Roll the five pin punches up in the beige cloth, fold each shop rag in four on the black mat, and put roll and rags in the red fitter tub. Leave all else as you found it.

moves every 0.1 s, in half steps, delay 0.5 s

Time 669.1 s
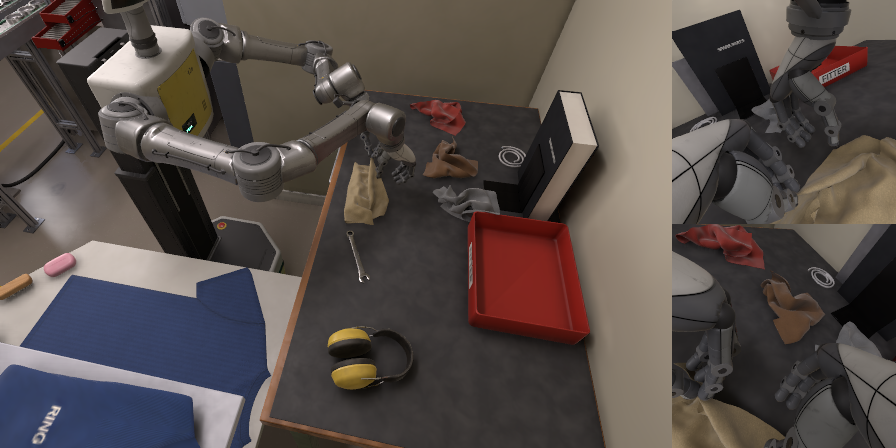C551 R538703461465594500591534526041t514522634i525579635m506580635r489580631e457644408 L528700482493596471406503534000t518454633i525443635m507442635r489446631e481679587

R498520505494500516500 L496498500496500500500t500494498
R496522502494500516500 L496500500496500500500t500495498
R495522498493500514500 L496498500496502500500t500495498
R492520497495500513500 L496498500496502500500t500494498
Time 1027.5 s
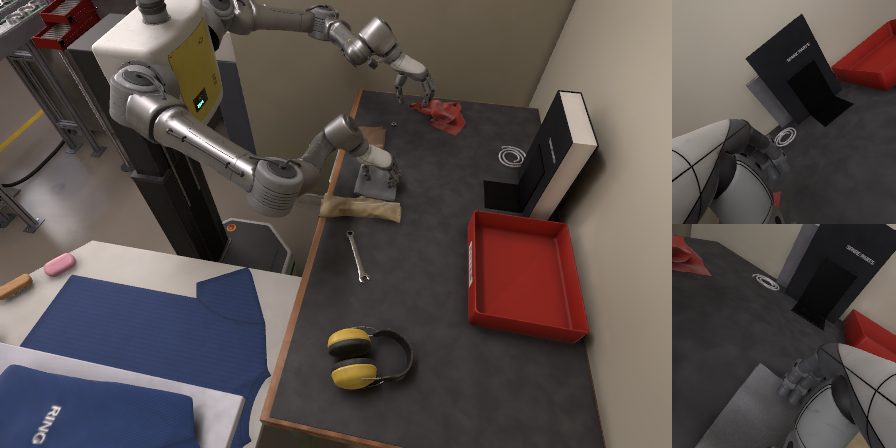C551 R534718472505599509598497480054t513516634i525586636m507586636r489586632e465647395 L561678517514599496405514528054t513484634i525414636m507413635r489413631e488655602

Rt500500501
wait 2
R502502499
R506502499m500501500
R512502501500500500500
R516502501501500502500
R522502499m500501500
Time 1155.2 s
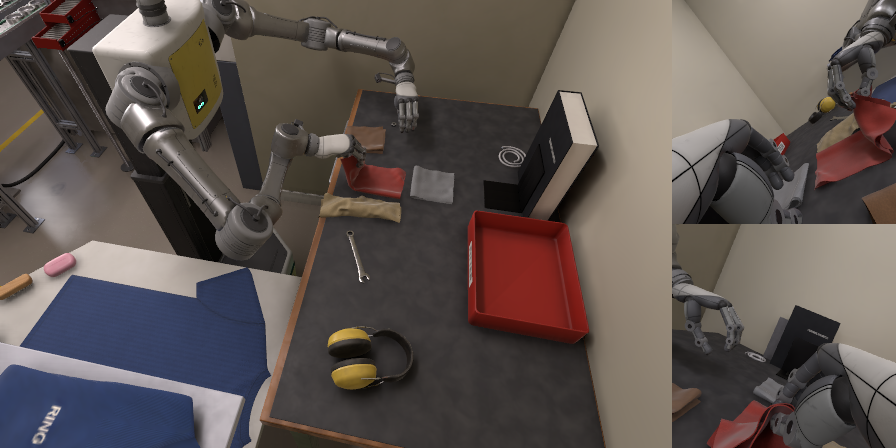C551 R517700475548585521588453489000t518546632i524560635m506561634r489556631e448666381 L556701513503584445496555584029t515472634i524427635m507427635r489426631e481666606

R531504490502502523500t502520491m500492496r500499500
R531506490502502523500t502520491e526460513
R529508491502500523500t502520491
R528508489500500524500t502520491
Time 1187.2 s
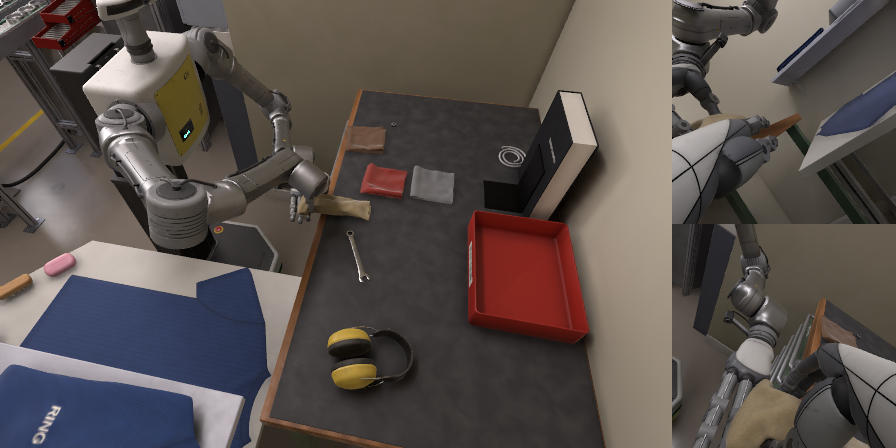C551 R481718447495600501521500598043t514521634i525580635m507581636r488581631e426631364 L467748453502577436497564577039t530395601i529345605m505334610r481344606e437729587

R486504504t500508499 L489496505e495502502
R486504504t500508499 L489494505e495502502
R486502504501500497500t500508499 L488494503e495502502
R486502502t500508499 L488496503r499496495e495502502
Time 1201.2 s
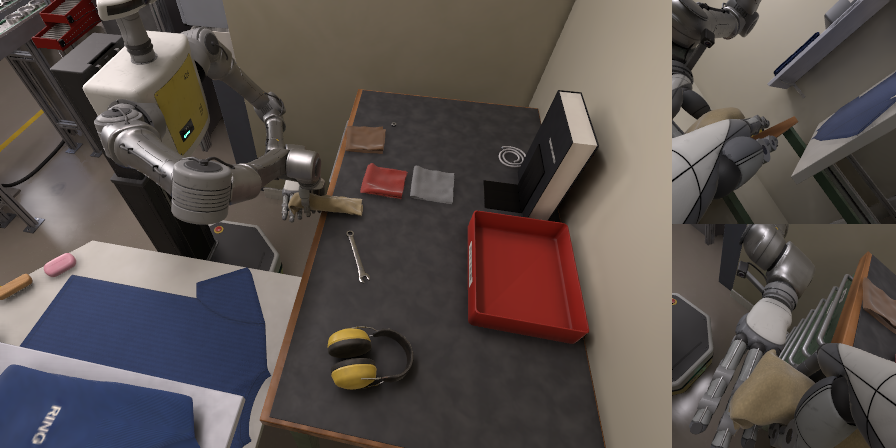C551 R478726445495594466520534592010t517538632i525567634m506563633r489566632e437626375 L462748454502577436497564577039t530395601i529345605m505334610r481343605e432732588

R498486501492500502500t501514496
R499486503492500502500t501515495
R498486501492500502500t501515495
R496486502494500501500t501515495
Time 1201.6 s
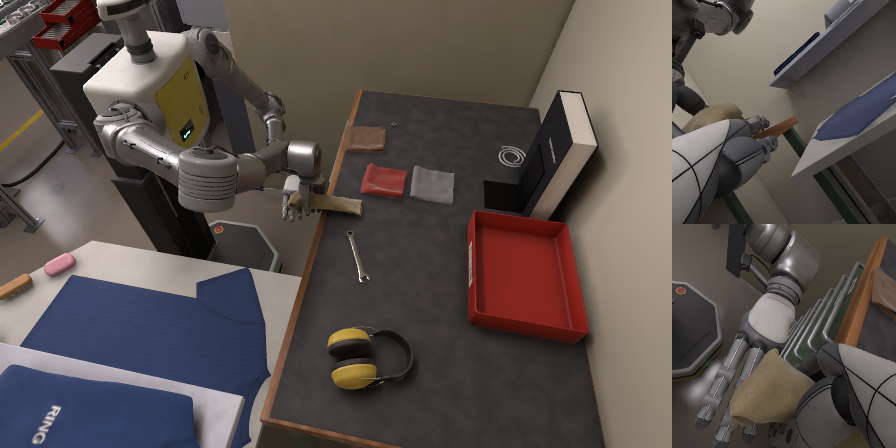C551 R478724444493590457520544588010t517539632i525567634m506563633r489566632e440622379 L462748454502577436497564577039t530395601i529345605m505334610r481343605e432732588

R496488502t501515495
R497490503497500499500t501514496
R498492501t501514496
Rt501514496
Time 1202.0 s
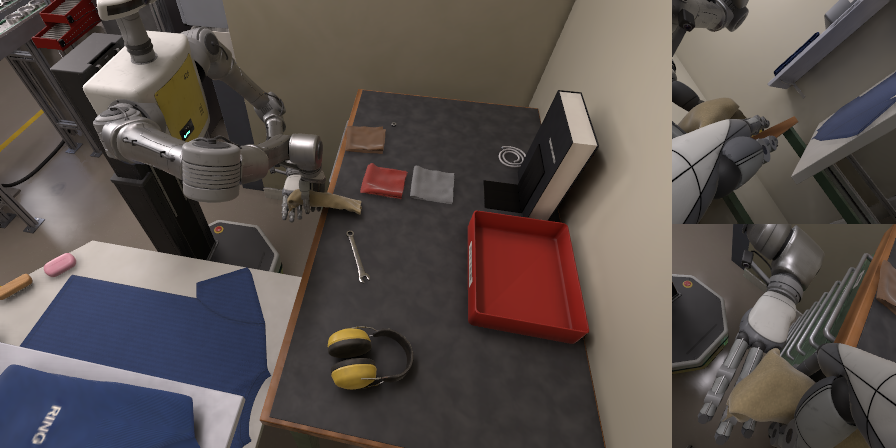C551 R478722444492587451520550584010t517539632i525567634m506563633r489566632e442620382 L462748454502577436497564577039t530395601i529345605m505334610r481343605e432732588

Rt501515495
Rt501515495
Rt501515495
Rt501514496
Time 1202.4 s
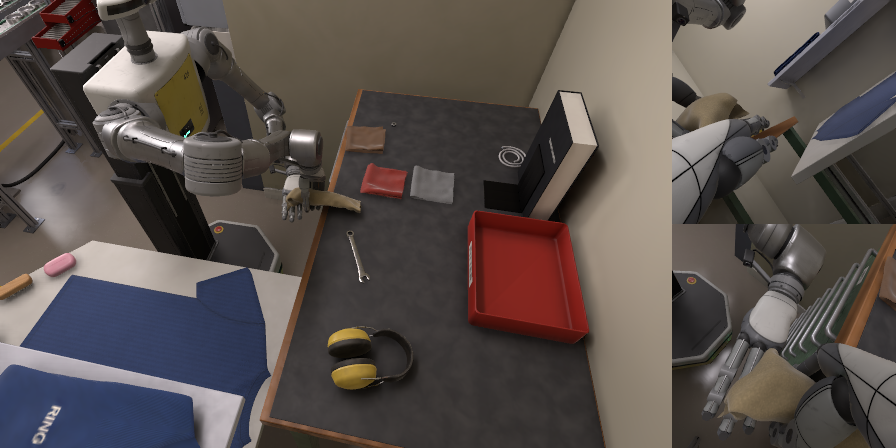C551 R478720444492585448519553583010t517539632i525567634m506563633r489566632e442619383 L462748454502577436497564577039t530395601i529345605m505334610r481343605e432732588

Rt501514496
Rt501514496
Rt501515495
Rt501515495
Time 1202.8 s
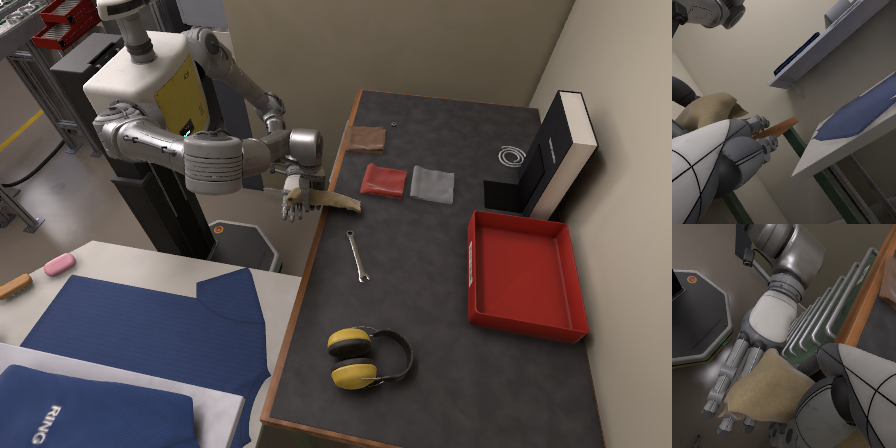C551 R478720444492585448519553583010t517539632i525567634m506563633r489566632e442619383 L462748454502577436497564577039t530395601i529345605m505334610r481343605e432732588

Rt501515495
Rt501514496
Rt501514496
Rt501514496
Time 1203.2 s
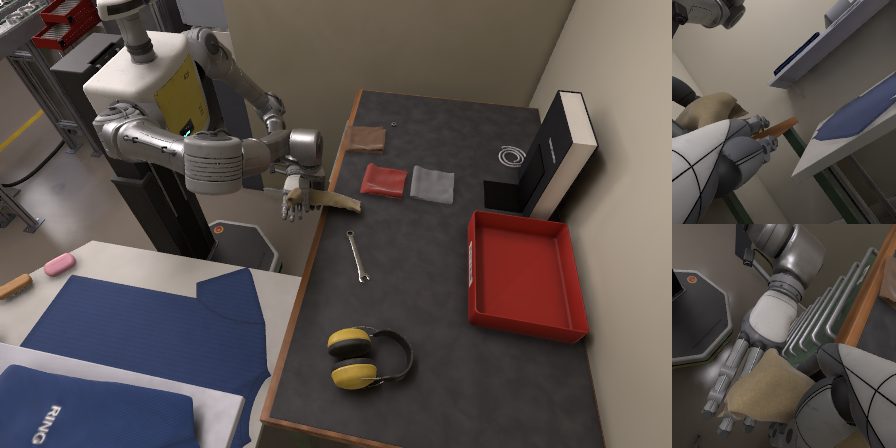C551 R478720444492585448519553583010t517538632i525567634m506563633r489566632e442619383 L462748454502577436497564577039t530395601i529345605m505334610r481343605e432732588

Rt501515495
Rt501515495
Rt501515495
Rt501514496
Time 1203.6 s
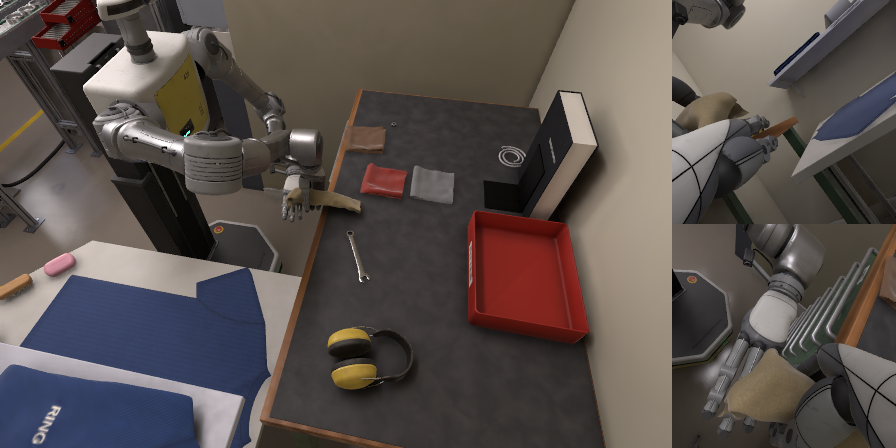C551 R478720444492585448519553583010t517539632i525567634m506563633r489566632e442619383 L462748454502577436497564577039t530395601i529345605m505334610r481343605e432732588

Rt501514496
R498498501t499506498i499495499m500498499r500496499
Rt499506498m500497500
Rt499506498
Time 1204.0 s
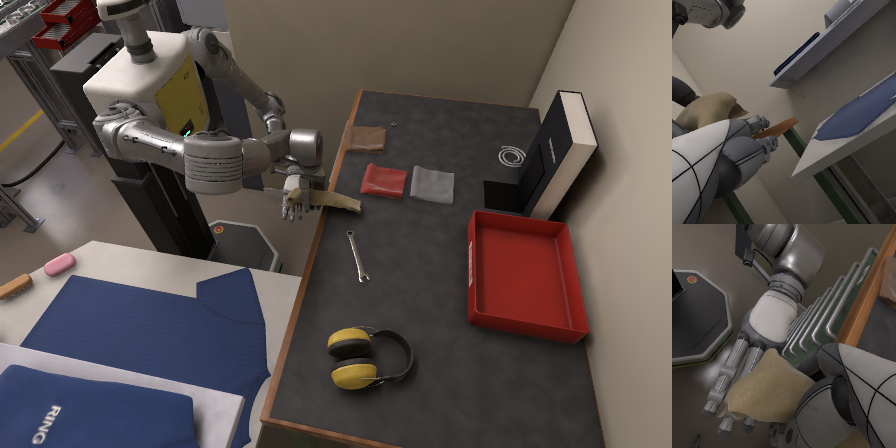C551 R478720444492585448519553583009t517539632i525567634m506563633r489566632e442619383 L462748454502577436497564577039t530395601i529345605m505334610r481343605e432732588

Rt499507498i499494499m500497500
Rt500508497i499493498r500497499
Rt500508497m500497499
Rt500509497i499493498
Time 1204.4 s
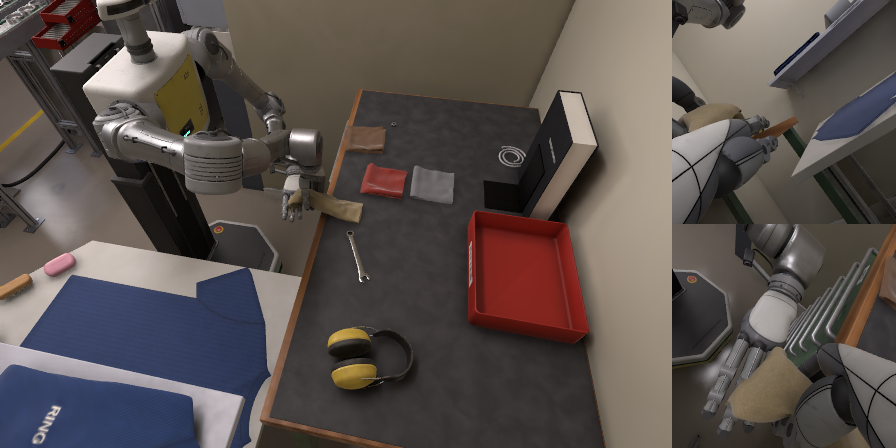C551 R478720444492585448519553583000t519549630i524561633m506562633r488564631e442619383 L462748454502577436497564577039t530395601i529345605m505334610r481343605e432732588

Rt500509497
Rt498488504i501506502m500502502r500499500
Rm500499502r500496500
hold
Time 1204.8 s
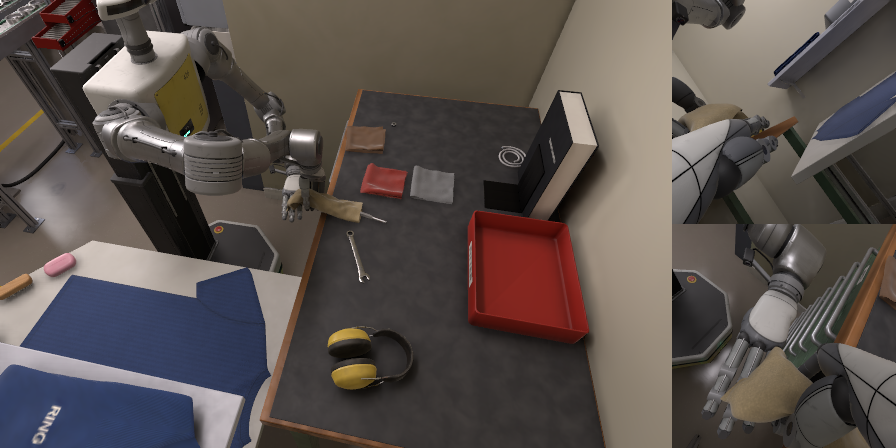C551 R478720444492585448520553583000t519549630i524560633m507560634r488563631e442619383 L462748454502577436497564577039t530395601i529345605m505334610r481343605e432732588

Rm500495500r500494500
Rm500493499r500494499
Rm500493499r500493499
Rm500492499r500493499
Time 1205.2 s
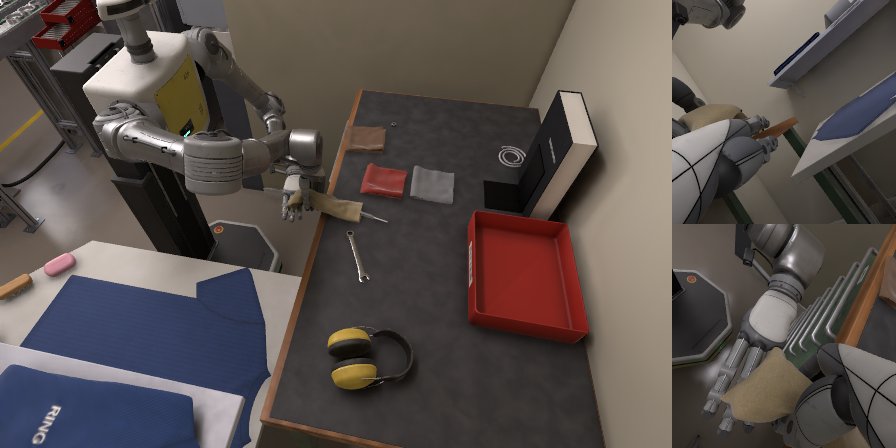C551 R478720444492585448520553583000t518545632i524562635m507560635r488563631e442619383 L462748454502577436497564577039t530395601i529345605m505334610r481343605e432732588

Rt501507498i500497499m499497498r500497499
Rt502515496i499492498m499495497r500497499
Rt502523492i499488496m499494495
Rt502520493
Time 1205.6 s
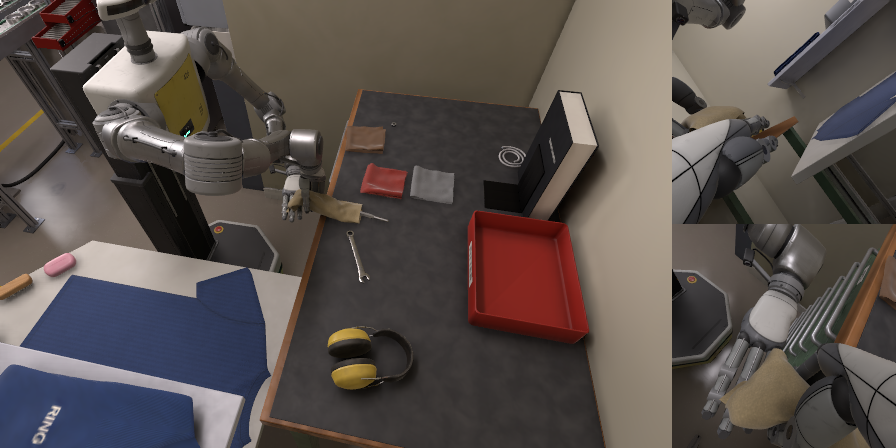C551 R478720444492585448519553583009t516537634i525566635m507558637r488559632e442619383 L462748454502577436497564577039t530395601i529345605m505334610r481343605e432732588

Rt501516493m500493496r501494498
Rt501514494
Rt501514494
Rt501514494
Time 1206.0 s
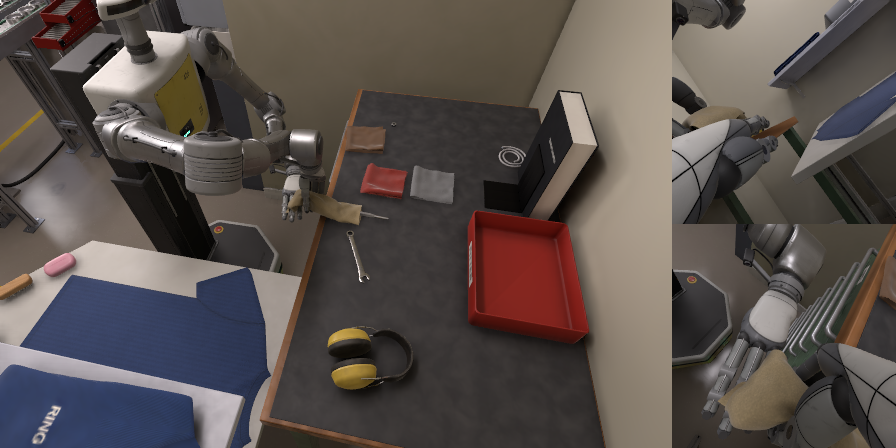C551 R478720444492585448519553583000t517542633i524561634m506556636r488558632e442619383 L462748454502577436497564577039t530395601i529345605m505334610r481343605e432732588

Rt501514494
Rt501514494
Rt501514494
Rt501514494
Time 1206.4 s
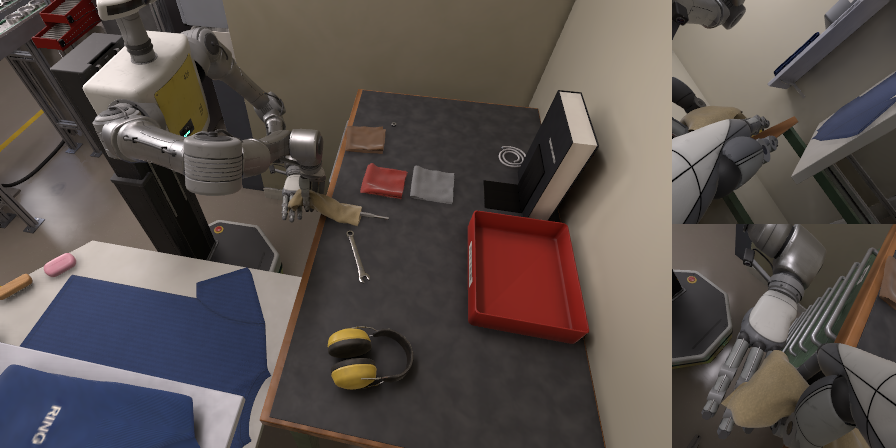C551 R478720444492585448519553583000t518546632i525561634m507554635r489557632e442619383 L462748454502577436497564577039t530395601i529345605m505334610r481343605e432732588

Rt501514494
Rt501514494
Rt501514494
R496498502t501514494
R496500502504500498500t501514494
R498502501505500498500t501514494
R498502501505500498500t501514494
R498504501507500497500t501514494
R498506501510500498500t501514494e494506492
R498508501510500498500t501514494
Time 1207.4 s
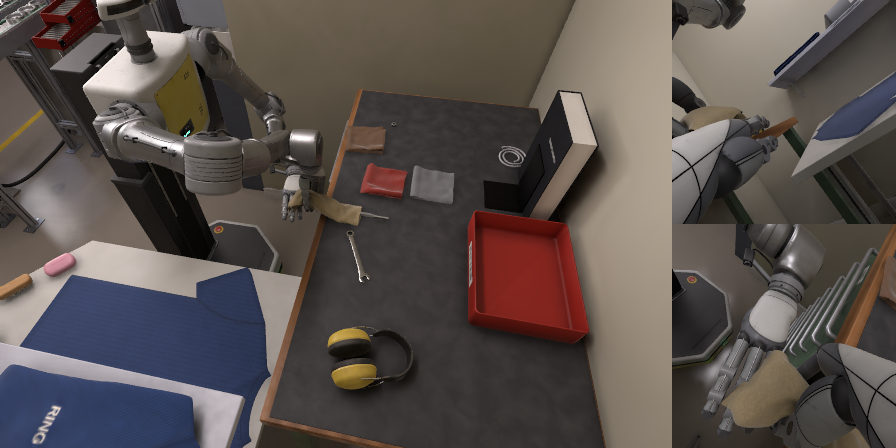C551 R478720444492585448519552583000t518546632i525561634m507554635r489557632e442619382 L462748454502577436497564577039t530395601i529345605m505334610r481343605e432732588

R498506501510500498500t501514494r500496498
R496506502510500498500t501514494
R496506502512500497500t501514494
R498506501512500497500t501513494
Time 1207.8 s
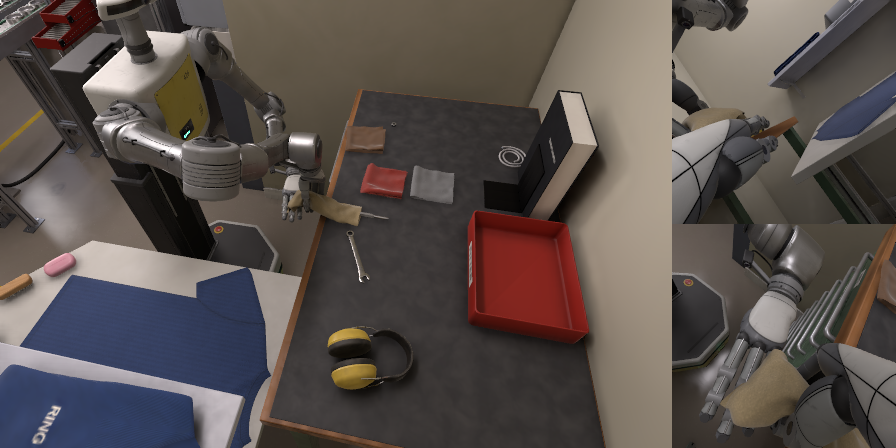C551 R478722444493588454520547586000t518546632i525561634m507554635r489555632e440621380 L462748454502577436497564577039t530395601i529345605m505334610r481343605e432732588

R498506501513500499500t501513495r500499500
R498504501514500498500t501513495
R498504501514500498500t501513495i498492497
R499504503514500498500t501513495m499496499
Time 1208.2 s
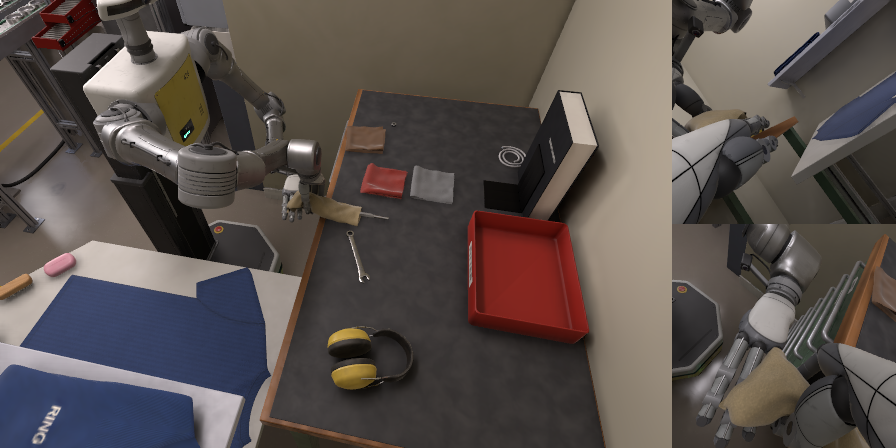C551 R478724444495591459520541589000t518547632i525561634m507554635r489553631e438623377 L462748454502577436497564577039t530395601i529345605m505334610r481343605e432732588

R499506503514500498500t501513495r500499499
R496506502514500498500t501513495i499491497 Lr500500499
R496504502514500498500t501513494
R496504502513500499500t501513494m500497498
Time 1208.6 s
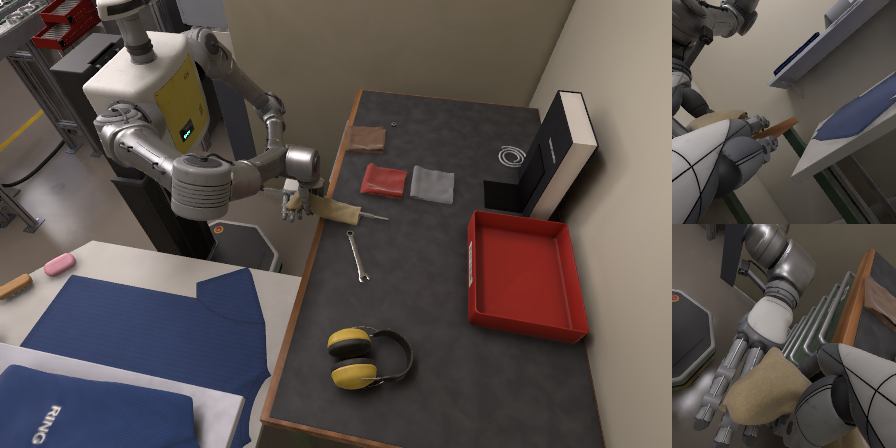C551 R478726445496595468521532593000t518547632i525561634m507551633r489552631e435626373 L462748454502577436497564577039t530395601i529345605m505334610r481344606e432732588

R498504501513500499500t501513495i498490497r500501500
R497506503514500498500t501513495 Lr499499499
R497506503514500498500t501513495 Lr499498499
R497504503513500499500t501513495m500497499
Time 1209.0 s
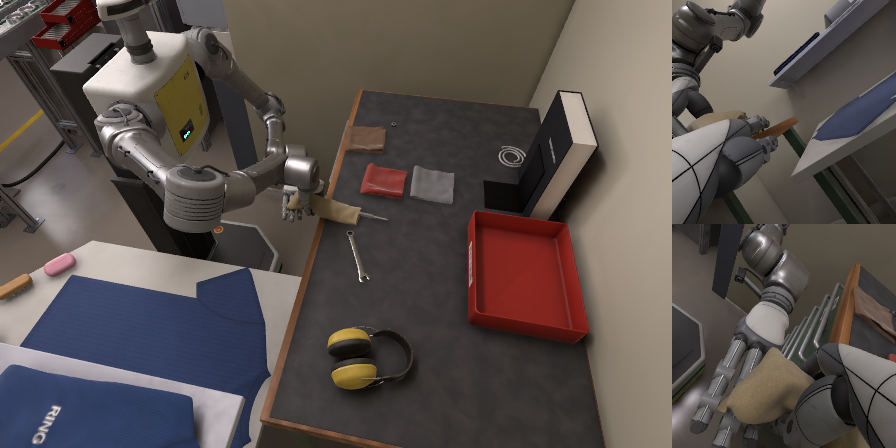C551 R478727445498598479521521595000t518548632i525562634m506550634r489551630e432630369 L462748454502577436497564577039t530395601i529345605m505334610r481344606e432732588

R497504503513500499500t501513495 Lr499499499
R497504503512500497500t501513495 Lr499499498
R499502503510500498500t501514494i499489496m500496498 Lr499498497
R497500503506500499500t501514494 Lr499498496
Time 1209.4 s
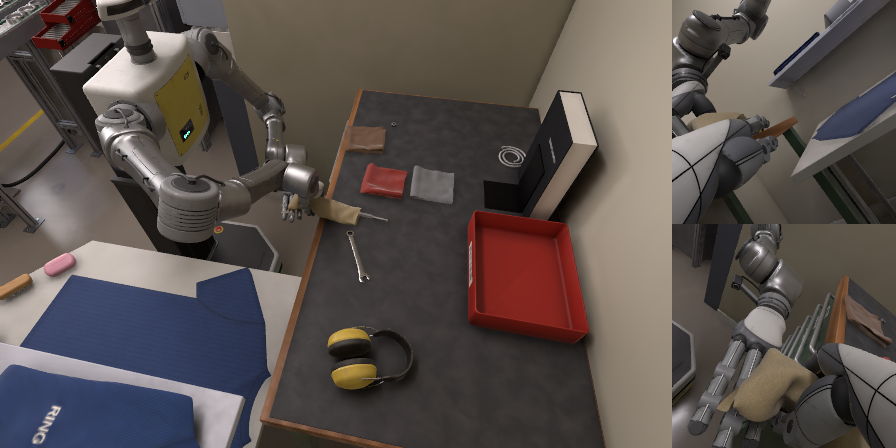C551 R478729446499599489521511597000t518548632i525562635m506550633r489552630e429633366 L462748454502577436497564577039t530395601i529345605m505334610r481344605e432732587

R498500501504500500500t501514494i498488496 Lr499497495
Rt501514494
Rt501514494m499497499 Lr500496494
Rt501514494 Lr500496493
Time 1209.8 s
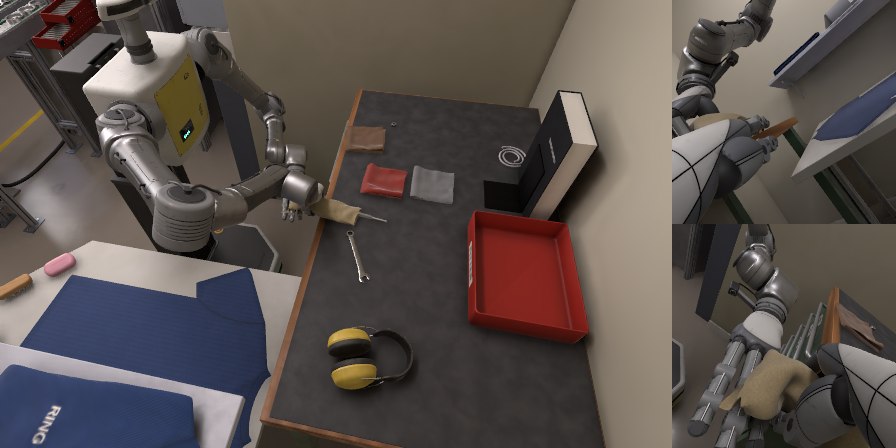C551 R478730447500600498521502598000t518549632i525562635m506550634r489552630e427635364 L462748454502577436497564577039t530395601i529345605m505334610r481345607e432732588

Rt501514494 Lr500496492
Rt501514494 Lr500496492
R497500503t501514494 Lr499495490
Rt501514494 Lr499497494
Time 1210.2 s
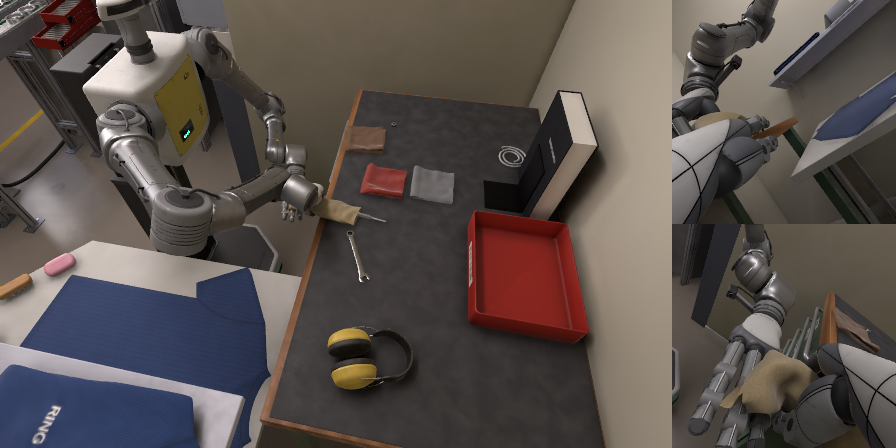C551 R479730447500600501522499598000t518549632i525562635m507548633r489552630e427636363 L462748454502577436497564577039t530395601i529345605m505334610r480345607e432732588

R496500502t501514494 Lr499497495
Rt501514494
Rt501514494 Lr499500500
R498496501t501514494 Lr499501501
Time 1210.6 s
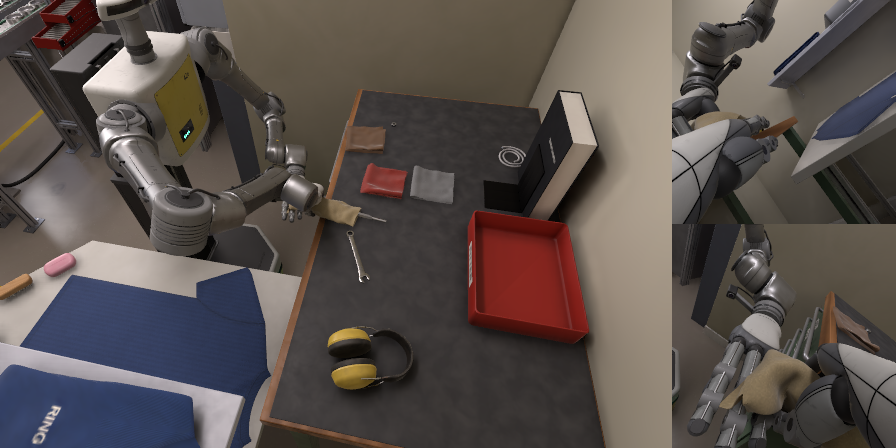C551 R479730447500600501522499598000t518549632i525562635m506547633r489552630e427636363 L462748454502577436497564577039t530395601i529345605m505334610r481342602e432732587

Rt501514494 Lr499501502
Rt501514494 Lr499501503
Rt501514494 Lr499502504
R498496501t501514494 Lr500502504
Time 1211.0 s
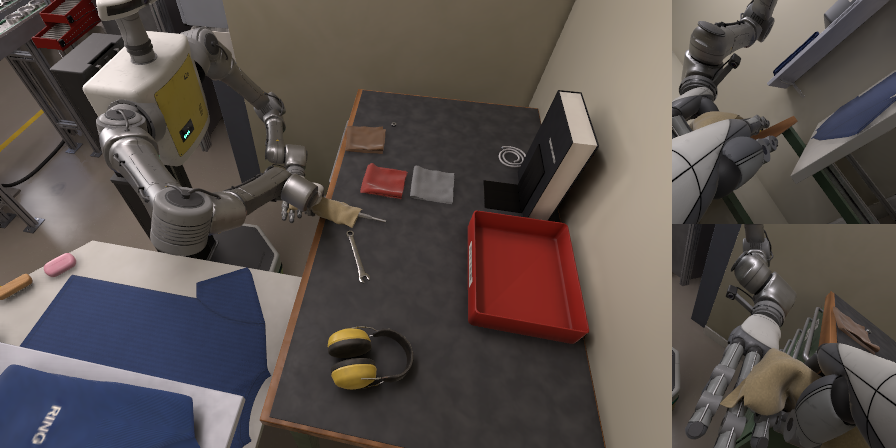C551 R478730447500600501522500598000t518549632i524562635m506548633r489552630e427636363 L462748454502577436497564577039t530395601i529345605m505334610r481340598e432732587

Rt501514494 Lr500502503
Rt501514494
Rt501514494 Lr500500501
R497500503t501514494
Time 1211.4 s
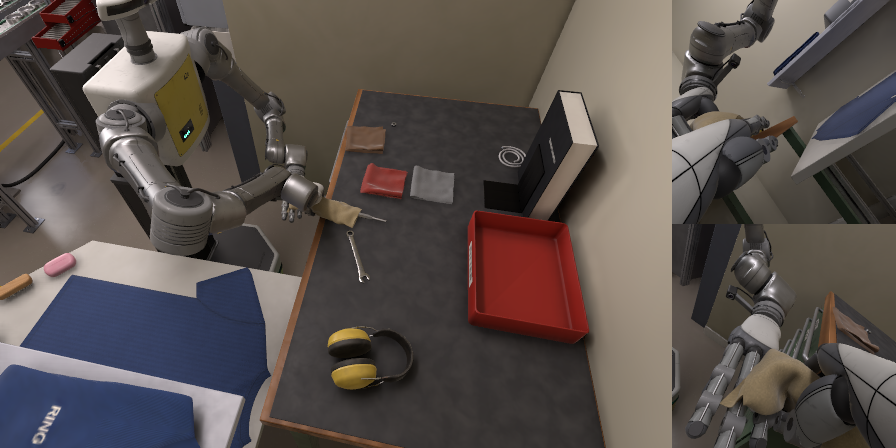C551 R479730447500600500522500598000t518549632i524562635m506548633r489552630e427636363 L462748454502577436497564577039t530395601i529345605m505334610r481342602e432732587

Rt500510496i499490496m500501499r500502501
Rt499499499i500496498m500508501r500507501
Rt498489502i500501500m501518504r500509501
Rt498487503i500503500m500515503r500509500 Lr500499499
